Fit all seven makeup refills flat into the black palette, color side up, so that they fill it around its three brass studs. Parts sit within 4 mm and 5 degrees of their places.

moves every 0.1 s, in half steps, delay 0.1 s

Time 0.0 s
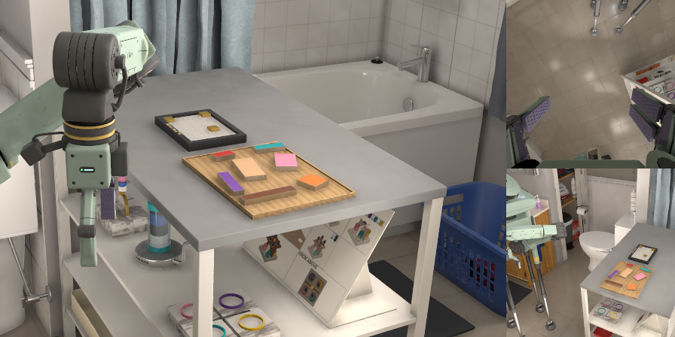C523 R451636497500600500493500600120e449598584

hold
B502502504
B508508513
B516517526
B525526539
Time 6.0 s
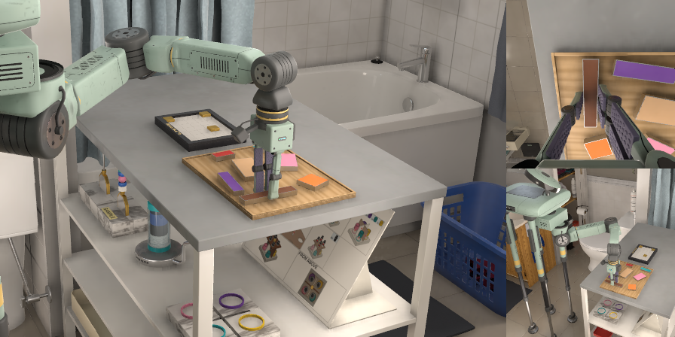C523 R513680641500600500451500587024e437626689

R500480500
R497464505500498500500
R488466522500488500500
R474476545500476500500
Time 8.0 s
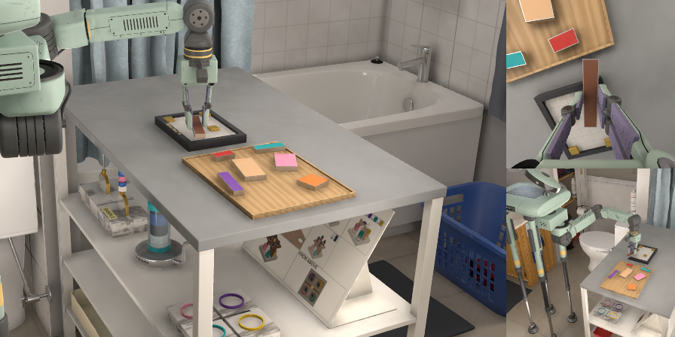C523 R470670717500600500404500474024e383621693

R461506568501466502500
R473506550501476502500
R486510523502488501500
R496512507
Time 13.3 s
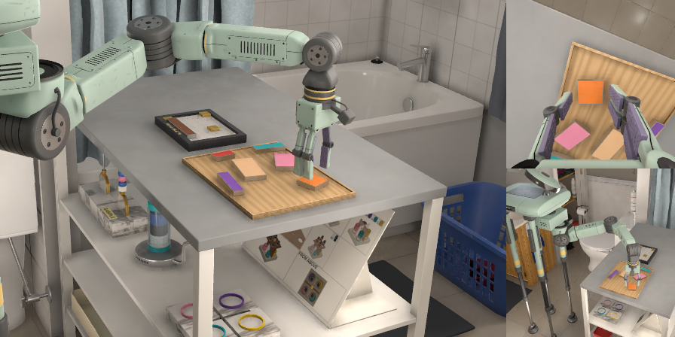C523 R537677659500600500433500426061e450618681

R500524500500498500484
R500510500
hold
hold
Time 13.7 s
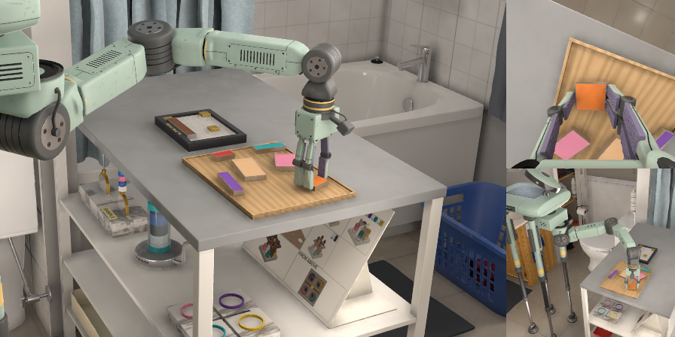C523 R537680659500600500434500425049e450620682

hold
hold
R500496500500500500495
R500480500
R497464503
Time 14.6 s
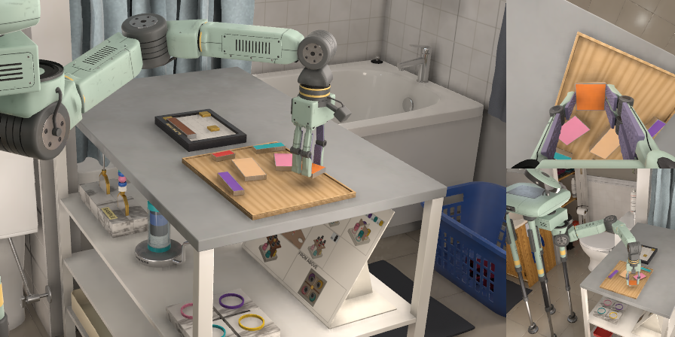C523 R533673665500600500442500418048e443616685

R428488596500452500500e422498533
R429490598499450502500e424496526
R430494595499450502500e429496521
R428496596501448502500
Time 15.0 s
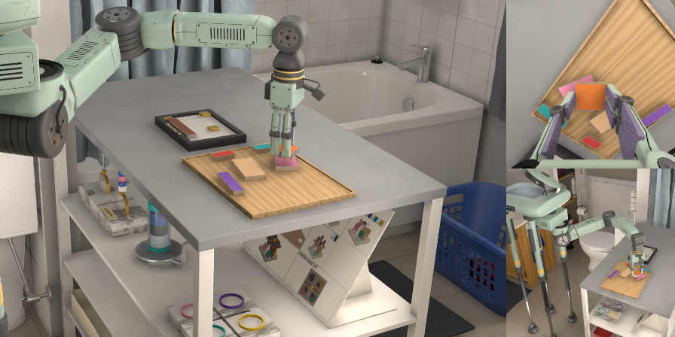C523 R519670684500600500473500404048e427615691

R428498596500450500500
R430498595500450500500
R430500595501450502500
R429502594501450502500
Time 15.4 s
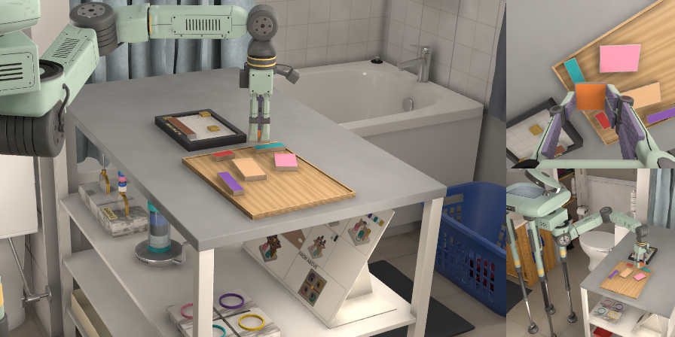C523 R505670704501600499509499400048e414614693

R434504588500454500500
R439504583502456499500
R451506567502466501500
R464508548501476502500
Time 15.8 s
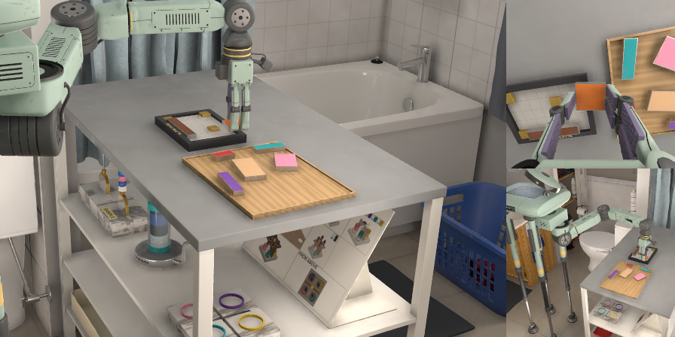C523 R492671722500600500540500408048e405614694

R484512523500488500500
R494512508
R500508500
hold
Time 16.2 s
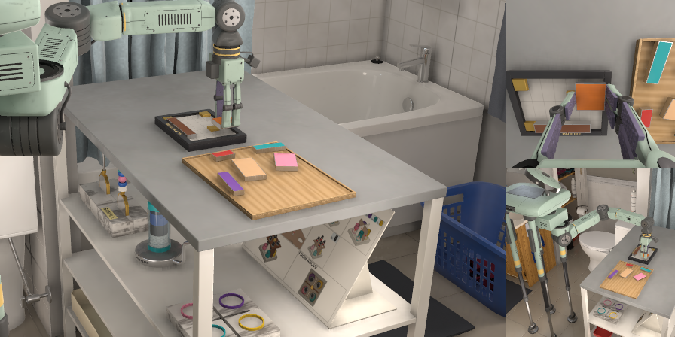C523 R489673727500600500547500412048e404615694

hold
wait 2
R499510498
R499520498
R498524499
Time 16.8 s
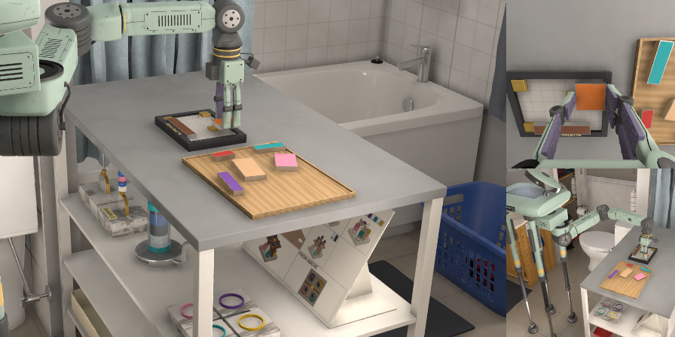C523 R489674726500600500547500412048e404616695

R498516501
R501510502
R504506501
R504506499
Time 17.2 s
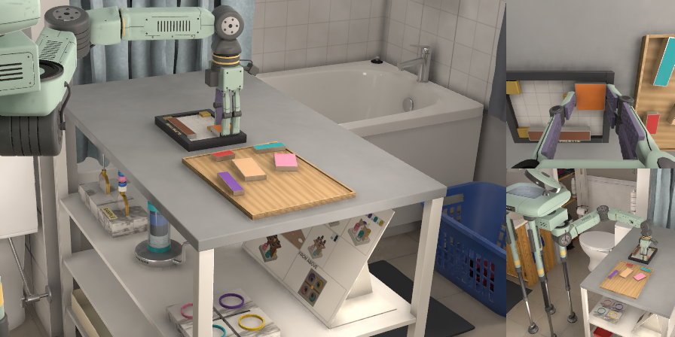C523 R489678726500600500547500412048e404618695

R500504500
R500502500
R500502500
hold
hold
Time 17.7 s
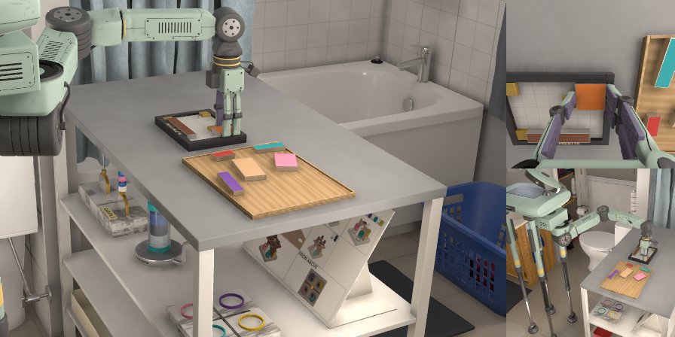C523 R489678726500600500547500412048e404618695

R500502500500500500510
R500502500500500500507
hold
hold
R500490500
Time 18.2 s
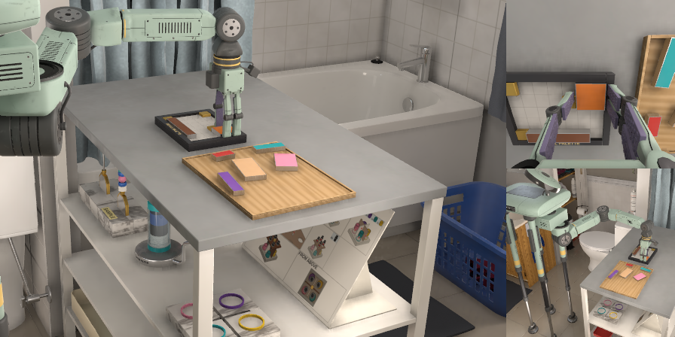C523 R489678726500600500547500412056e404618695

R500472500
R510460493502500499480
R531464476500502500500
R556476457500506500500
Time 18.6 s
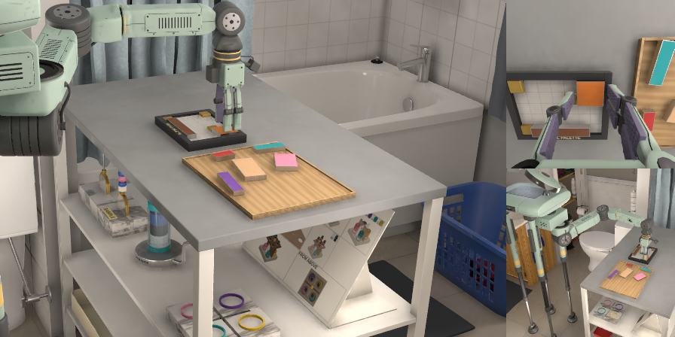C523 R490673725500600501547500412049e406615694

R575486443500508500500
R585490434500510500500
R583496436500510500500
R573504443500508500500
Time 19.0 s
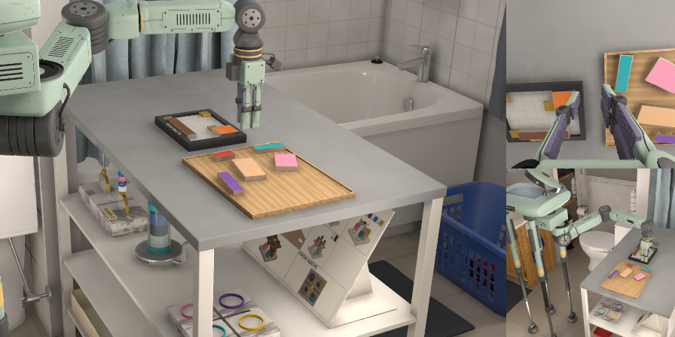C523 R505670714500600500542500409036e419613692

R555510459500506500500
R533514476
R514516490
R501512498
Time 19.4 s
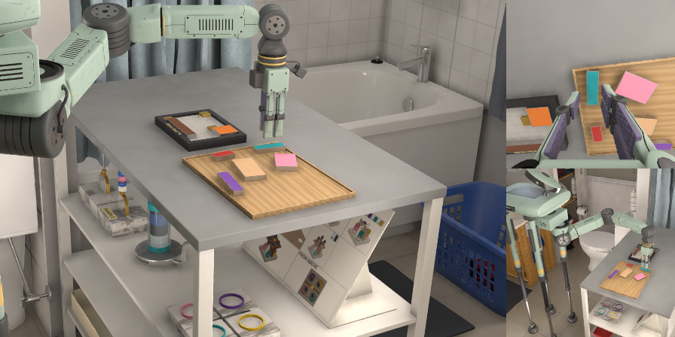C523 R515672706500600500539500408036e426615691

R498506501
hold
hold
R500520500500502500500
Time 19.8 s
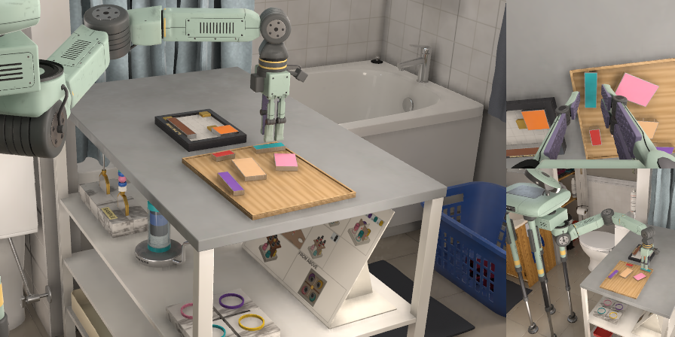C523 R515673706500600500539500408036e426615691

R500536500
R500536500
R500522500
R500510500
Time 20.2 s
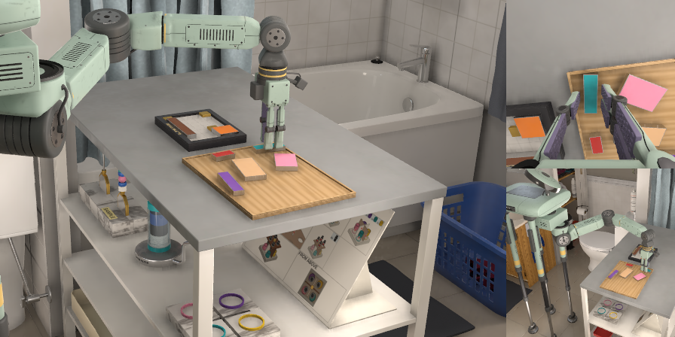C523 R515679706500600500538500407036e426618692

hold
hold
R500500500500500500484
hold
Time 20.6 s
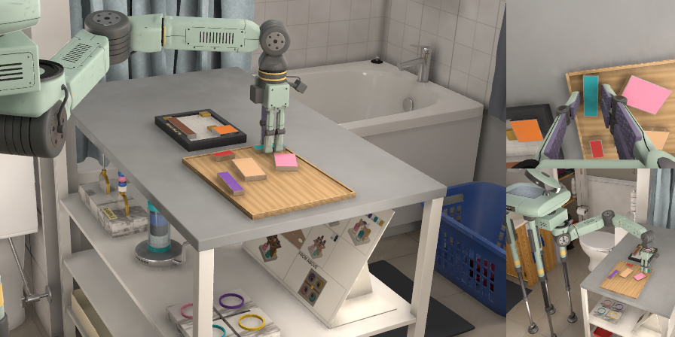C523 R515680706500600500538500407036e425618692

hold
hold
hold
hold
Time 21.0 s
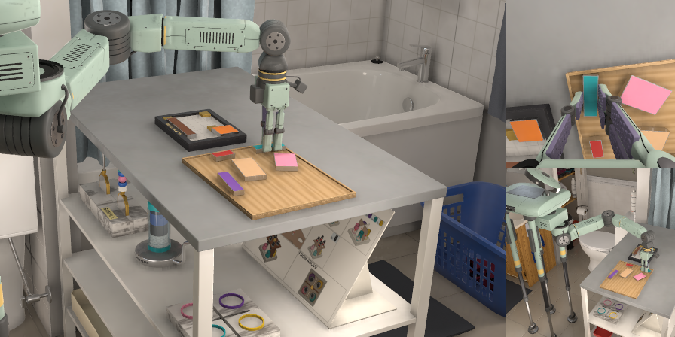C523 R515680706500600500538500407024e425618692

R500496500500500500495
R500480500
R498464501
R479460506500498500500
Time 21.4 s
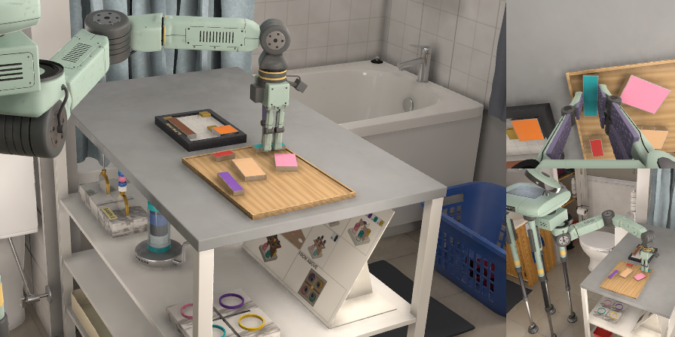C523 R515677706500600500538500407024e425617692

R453468512500496500500
R428478519498494501500
R413482523498494501500
R403488526498492501500
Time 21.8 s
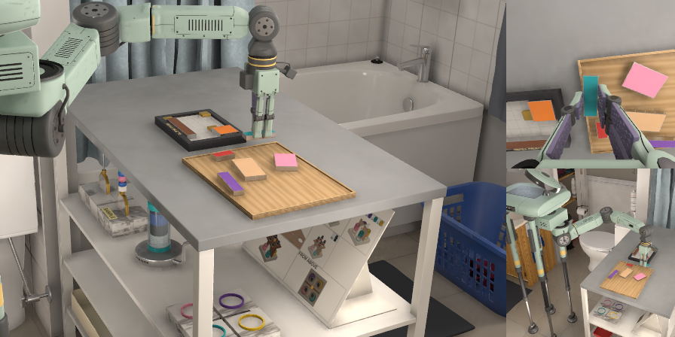C523 R504671709500600500541500409024e413613693

R403494526500492500500
R407500525501492502500
R415504523501494502500
R434508517499494502500
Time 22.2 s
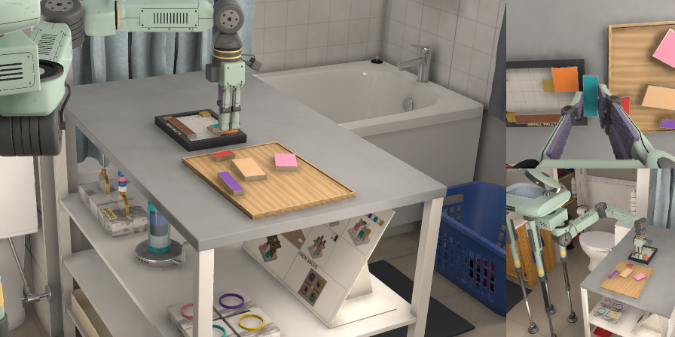C523 R485670714500600501545500411024e395612693

R451510512498496501500
R474512505
R490514503
hold
